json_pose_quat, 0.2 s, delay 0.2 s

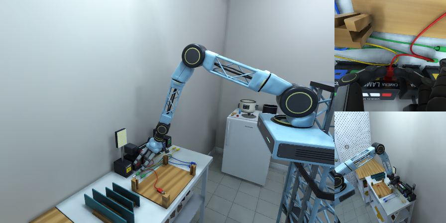R 809 -106 42, 37 -5 -93, 23 97 4, 14, tips 0 -20 157, 30 124 158, 0 17 160, -30 126 155. Camera 382 920 710, 27 -92 -28, -96 -28 1
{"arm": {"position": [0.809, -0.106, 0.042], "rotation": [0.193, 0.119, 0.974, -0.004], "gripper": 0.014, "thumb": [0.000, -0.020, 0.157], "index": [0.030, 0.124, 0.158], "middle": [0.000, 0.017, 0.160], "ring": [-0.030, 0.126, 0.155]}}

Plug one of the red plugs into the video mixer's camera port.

{"arm": {"position": [0.813, -0.108, 0.042], "rotation": [0.189, 0.124, 0.974, -0.002], "gripper": 0.000, "thumb": [0.000, 0.001, 0.145], "index": [0.030, 0.124, 0.157], "middle": [0.000, -0.015, 0.137], "ring": [-0.030, 0.125, 0.156]}}
